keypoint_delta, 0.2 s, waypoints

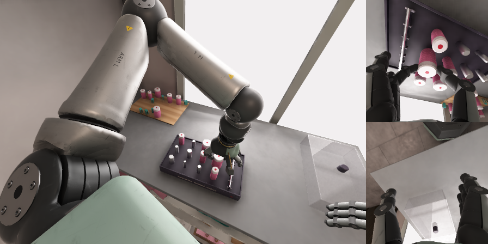R 450 441 58, 0 100 0, -76 0 65, 126, tips 0 -75 145, 23 74 147, 0 74 147, -23 74 147. L 139 489 311, 3 98 21, -100 1 9, 33, tips 0 27 144, 23 -78 145, 0 -23 146, -23 -78 145. Base. Head 40 44. Camera 590, 0 69 72, 100 0 0

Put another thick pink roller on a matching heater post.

R500500500500500500500500500 L500507500514499500486499502t500494499i500500500m500508498r500499500
